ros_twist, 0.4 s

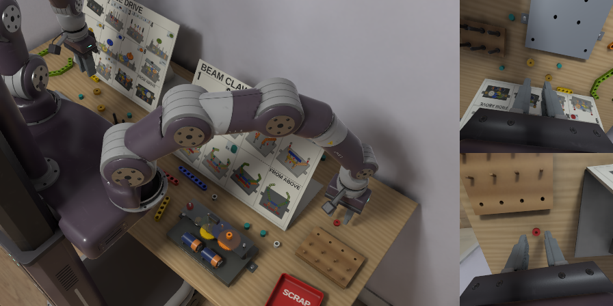R 407 -534 49, 0 0 -100, -10 100 0, 32. L 291 299 156, 0 0 -100, -1 100 0, 23. Base. Camera -233 -690 1029, 49 40 -78, 64 -77 0

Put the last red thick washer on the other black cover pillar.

right_twist: {linear: {x: 0.003, y: -0.002, z: -0.069}, angular: {x: 0.00, y: 0.01, z: 0.02}}
right_gripper: {position: 0.029}
left_twist: {linear: {x: 0.000, y: 0.000, z: 0.000}, angular: {x: 0.00, y: 0.00, z: 0.00}}
left_gripper: {position: 0.023}
cmd_vel: {linear: {x: 0.000, y: 0.000}, angular: {z: 0.000}}
